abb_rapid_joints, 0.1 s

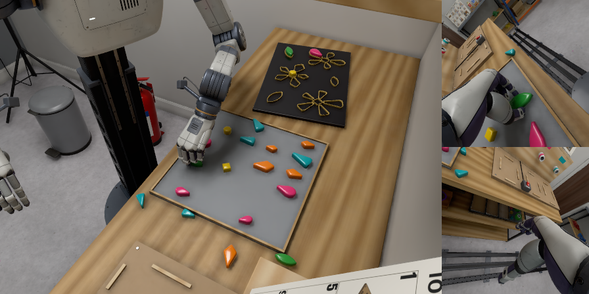R joints 81 125 -147 141 -15 -27 75, 190 -370 85, 0 0 -100, 100 0 0, 96, tips 15 -12 123, 21 106 124, 4 106 125, -13 107 122, -28 104 102. L joints -1 28 -38 121 38 -68 -28, 324 47 26, 0 0 -100, -31 95 0, 15, tips 15 -24 124, 15 -65 125, 6 -44 74, -10 -40 66, -21 -39 59. Torso joints 784. Base. Camera 876 -247 724, -56 40 -73, 60 80 -2
T_ROB_R: MoveAbsJ [80.9,124.6,-146.9,140.9,-14.8,-27.3,74.5], vmax, fine, tool0;
T_ROB_R: g_MoveTo 96.0;
T_ROB_R: Set_thumb [14.9,-12.0,123.1];
T_ROB_R: Set_index [21.1,105.7,124.2];
T_ROB_R: Set_middle [3.9,106.3,125.3];
T_ROB_R: Set_ring [-12.5,106.7,121.6];
T_ROB_R: Set_little [-28.1,104.4,102.2];
T_ROB_L: MoveAbsJ [-1.1,27.8,-37.6,120.9,37.8,-68.3,-27.5], vmax, fine, tool0;
T_ROB_L: g_MoveTo 15.0;
T_ROB_L: Set_thumb [14.9,-24.5,124.4];
T_ROB_L: Set_index [15.1,-65.2,125.5];
T_ROB_L: Set_middle [6.2,-43.9,74.2];
T_ROB_L: Set_ring [-9.8,-40.1,65.6];
T_ROB_L: Set_little [-21.4,-38.9,59.1];
Set_torso [783.6];
Set_base [0.0,0.0,0.0];

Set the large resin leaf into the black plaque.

T_ROB_R: MoveAbsJ [80.9,124.7,-146.8,140.9,-14.8,-27.2,74.5], vmax, fine, tool0;
T_ROB_L: MoveAbsJ [-1.3,27.5,-36.4,123.1,37.6,-70.6,-26.5], vmax, fine, tool0;
T_ROB_L: g_MoveTo 0.0;
T_ROB_L: Set_thumb [15.9,-33.8,122.8];
T_ROB_L: Set_index [16.0,-56.7,123.5];
T_ROB_L: Set_middle [6.2,-43.8,71.4];
T_ROB_L: Set_ring [-9.8,-39.9,62.8];
T_ROB_L: Set_little [-20.4,-38.7,56.3];
Set_base [-0.1,0.2,0.0];
